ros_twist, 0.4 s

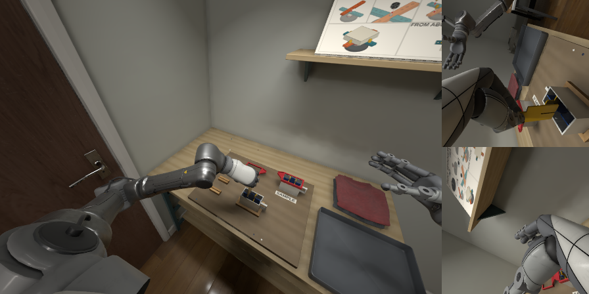R 527 -239 1200, 19 98 12, 98 -18 -7, 104, tips 9 -10 133, 25 112 135, 7 113 135, -11 113 131. L 547 75 984, 62 -21 -75, 22 97 -9, 0, tips 17 -44 135, 18 -58 135, 7 -48 69, -11 -46 61. Base. Camera 134 33 1472, 72 31 -62, 39 -92 0

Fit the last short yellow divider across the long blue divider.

right_twist: {linear: {x: 0.000, y: 0.000, z: 0.000}, angular: {x: 0.00, y: 0.00, z: 0.00}}
right_gripper: {position: 0.104}
right_thumb: {thumb_x: 0.000, thumb_y: 0.000, thumb_z: 0.000}
right_index: {index_x: 0.000, index_y: 0.000, index_z: 0.000}
right_middle: {middle_x: 0.000, middle_y: 0.000, middle_z: 0.000}
right_ring: {ring_x: 0.000, ring_y: 0.000, ring_z: 0.000}
left_twist: {linear: {x: 0.010, y: -0.002, z: -0.036}, angular: {x: 0.00, y: -0.02, z: 0.01}}
left_gripper: {position: 0.000}
left_thumb: {thumb_x: 0.000, thumb_y: 0.000, thumb_z: 0.000}
left_index: {index_x: 0.000, index_y: 0.000, index_z: 0.000}
left_middle: {middle_x: 0.000, middle_y: 0.000, middle_z: 0.000}
left_ring: {ring_x: 0.000, ring_y: 0.000, ring_z: 0.000}
cmd_vel: {linear: {x: 0.000, y: 0.000}, angular: {z: 0.000}}
